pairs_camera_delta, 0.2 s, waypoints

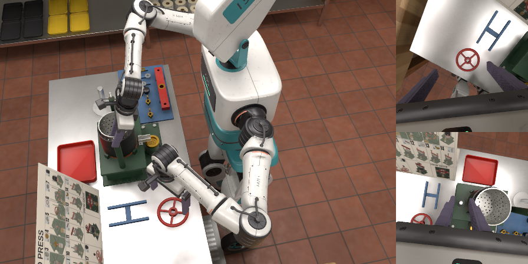R -289 24 1380, -35 60 73, -21 -80 56, 35. L -94 220 1316, -1 57 82, -77 -53 36, 128. Base. Camera 1409, 1 -57 -82

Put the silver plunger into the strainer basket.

R: position x=-9 y=-39 z=-21 rotation rx=+0.0 ry=+0.5 rz=+0.5 grip=+6 | L: position x=+0 y=+0 z=+0 rotation rx=-0.3 ry=-0.6 rz=-0.6
